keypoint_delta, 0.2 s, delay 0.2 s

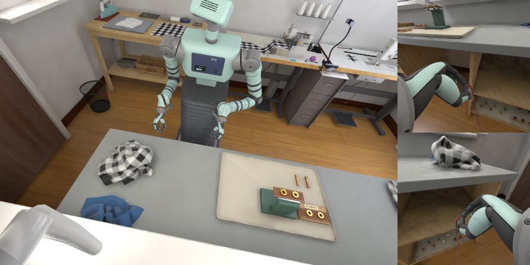R -153 861 723, 43 74 -52, -76 -2 -64, 0, tips 14 33 91, 16 44 92, 6 38 53. L 159 862 689, -59 73 -34, -50 0 86, 0, tips 15 -32 91, 16 -43 92, 5 -38 53. Base. Camera 1558, 7 76 65, 100 -9 0

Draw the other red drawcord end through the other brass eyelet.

R500467500500501502500501502t502510495i502491495m500499501 L500467500501500501501500501t502490495i502508495m500500500 B500500500
